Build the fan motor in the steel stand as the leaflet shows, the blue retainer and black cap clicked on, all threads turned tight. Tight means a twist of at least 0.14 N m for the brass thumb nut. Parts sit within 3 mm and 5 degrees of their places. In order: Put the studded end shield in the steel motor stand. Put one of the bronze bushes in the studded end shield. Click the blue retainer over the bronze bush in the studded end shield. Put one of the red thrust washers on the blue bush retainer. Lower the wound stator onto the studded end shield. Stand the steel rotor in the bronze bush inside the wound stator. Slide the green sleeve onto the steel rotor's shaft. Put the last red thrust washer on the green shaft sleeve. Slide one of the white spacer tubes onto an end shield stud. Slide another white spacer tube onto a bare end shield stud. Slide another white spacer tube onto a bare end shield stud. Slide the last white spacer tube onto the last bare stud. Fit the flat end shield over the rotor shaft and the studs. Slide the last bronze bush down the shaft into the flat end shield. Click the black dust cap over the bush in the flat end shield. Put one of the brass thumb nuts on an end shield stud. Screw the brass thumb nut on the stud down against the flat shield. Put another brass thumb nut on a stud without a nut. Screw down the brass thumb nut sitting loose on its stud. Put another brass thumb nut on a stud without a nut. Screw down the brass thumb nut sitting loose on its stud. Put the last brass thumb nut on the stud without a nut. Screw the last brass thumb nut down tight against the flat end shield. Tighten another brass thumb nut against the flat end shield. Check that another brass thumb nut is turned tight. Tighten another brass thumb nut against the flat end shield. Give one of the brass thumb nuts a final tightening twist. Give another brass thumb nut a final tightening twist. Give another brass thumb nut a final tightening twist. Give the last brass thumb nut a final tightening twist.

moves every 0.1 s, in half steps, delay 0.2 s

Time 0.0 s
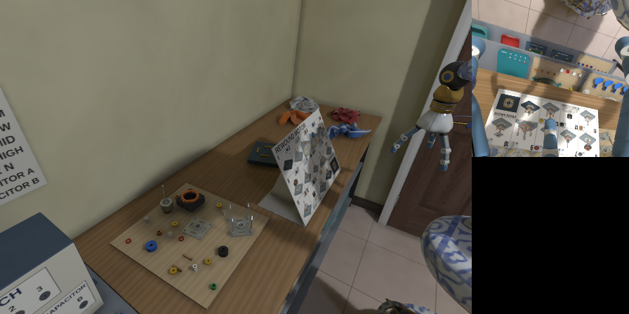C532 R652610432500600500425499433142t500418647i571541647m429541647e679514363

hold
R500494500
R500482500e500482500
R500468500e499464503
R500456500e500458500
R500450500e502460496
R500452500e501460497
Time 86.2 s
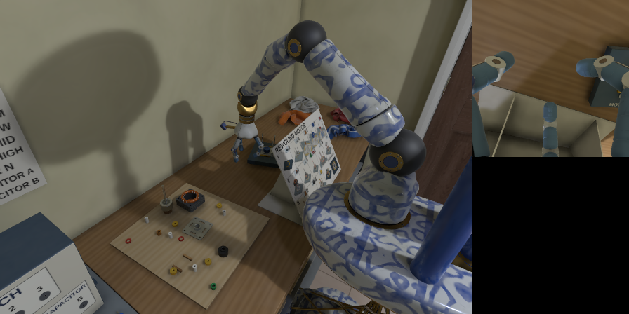C532 R508639476496600501566501575069t500449647i533519640m466520642e543524423

R444510411498496501500t500511488i495497499m509495498
R442510412498494501500t500512490i495497499m505497499
R444510413499494498500t500509495i497498500m504498500
R444512413499496498500t500507498m502499500
R444510411500496500500t500505500
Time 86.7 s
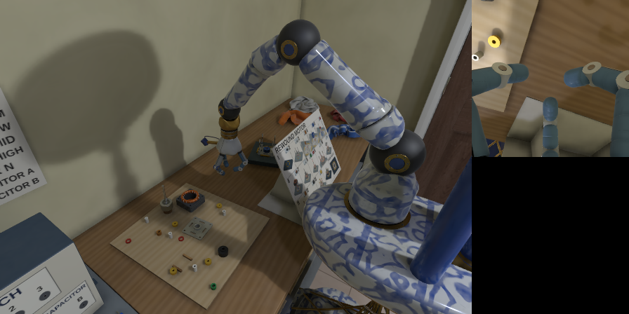C532 R494642454497600501563501578039t500466636i521512633m479512633e535523409

R444508413500494500500t500505500
R444510411498494501500t500504500
R444512411498496501500
R442510414500496500500
R444510413499494498500e476524459
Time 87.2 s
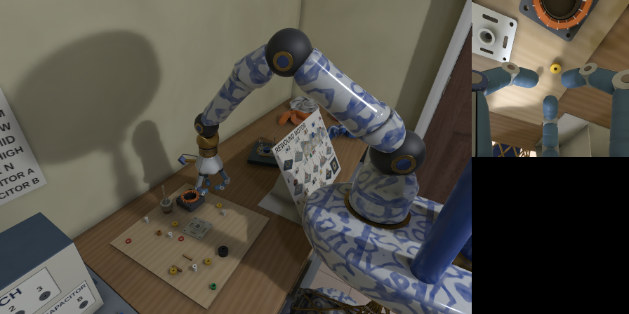C532 R476645427499600500559500581028t500477633i519510633m481511633e528526396

R444512413e477528463
R445518415500496500500
R451528421500494500500
R464546442
R479558467499496503500
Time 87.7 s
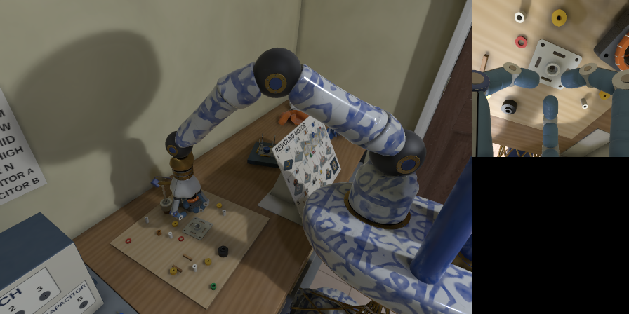C532 R462648405500600500556500583027t500478633i519510633m481511633e521534383

R491552486
R497538497
R500522500
hold
R503500501500500500500
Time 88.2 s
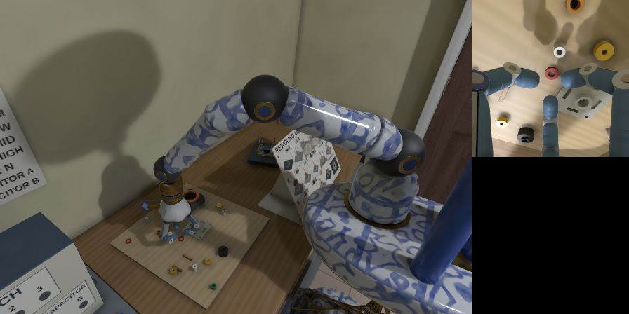C532 R455662394500600500553500585027t500478633i519510633m481511633e515545380

hold
R500500500
R500510500
R503522501
R503522501
R500516500
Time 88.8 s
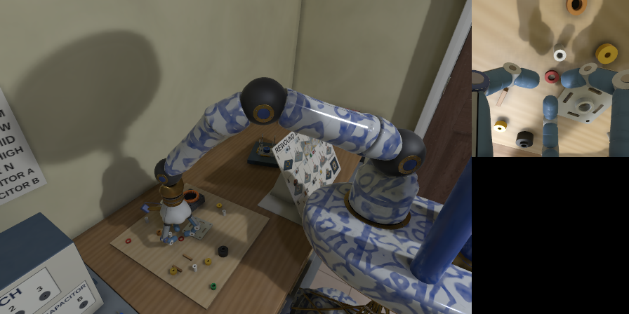C532 R455664394500600500553500585027t500478633i519510633m481511633e514547380

R500510500
R500508500
hold
hold
Rt500502500i497499500m502498500
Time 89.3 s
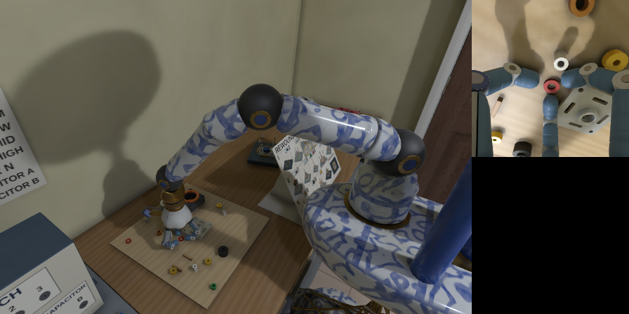C532 R455668394500600500553500585027t500478633i519510633m481511633e513550380

Rt500504500i495498500m504497500
Rt500504500m504497500
Rt500504500i495497500m505498500
Rt500504500i496497500m505498500
Rt500504500i495497500m505498500
Rt500504500i495497500m502499500
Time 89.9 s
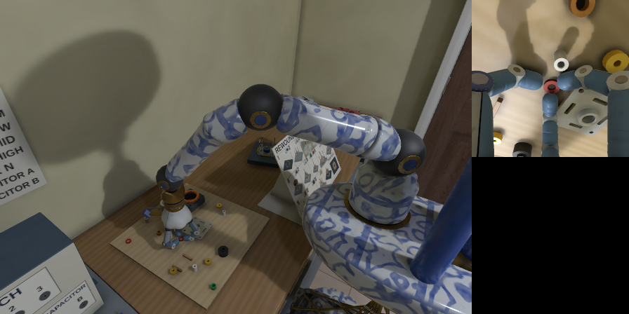C532 R455668394500600500553500585017t500483633i514508633m486508633e513550380

Rt500501499i497499498m502498498
Rt500502497i495497495m505497495
Rm505497496
Ri496498497
hold
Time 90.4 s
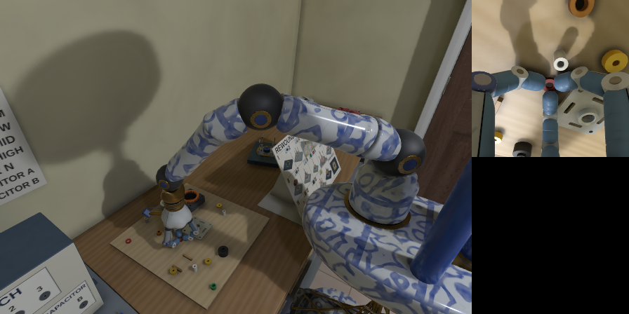C532 R455668394500600500553500585012t500485633i511506633m488507633e513549380

hold
R500478500
R501452502
R504430505500502500500
R507416508500504500500
